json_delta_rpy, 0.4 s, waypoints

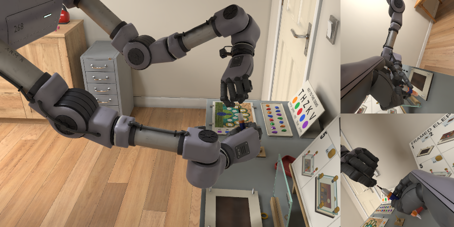R 638 72 193, -13 96 -26, 93 21 30, 8, tips 15 35 124, 21 59 125, 5 58 125, -12 43 56, -28 40 51. L 620 93 252, 31 -25 -92, 34 93 -14, 8, tips 15 -30 108, 22 -63 109, 5 -43 74, -11 -40 65, -27 -38 59. Base. Camera 705 -779 712, -27 83 -49, 96 29 -3

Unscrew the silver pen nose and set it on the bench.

{"right": {"position": {"x": -0.1, "y": -0.2, "z": 0.1}, "grip": 0.00, "thumb": {"thumb_x": 4.5, "thumb_y": 35.5, "thumb_z": -17.9}, "index": {"index_x": -1.0, "index_y": -18.0, "index_z": -8.0}, "middle": {"middle_x": 0.0, "middle_y": -20.7, "middle_z": -12.6}, "ring": {"ring_x": 0.2, "ring_y": -0.8, "ring_z": -0.4}, "little": {"little_x": 0.3, "little_y": -0.3, "little_z": 0.3}}, "left": {"position": {"x": 7.1, "y": -9.1, "z": -26.3}, "rotation": {"roll": 12.0, "pitch": -4.5, "yaw": -32.0}, "thumb": {"thumb_x": -0.2, "thumb_y": 0.4, "thumb_z": 0.1}, "index": {"index_x": 0.1, "index_y": 0.6, "index_z": -0.4}, "middle": {"middle_x": 0.0, "middle_y": -0.1, "middle_z": 0.4}, "ring": {"ring_x": 0.0, "ring_y": 0.0, "ring_z": 0.9}, "little": {"little_x": 0.0, "little_y": -0.1, "little_z": 0.1}}, "base": {"forward": 0.0, "left": 0.1, "turn_left": 0.0}}
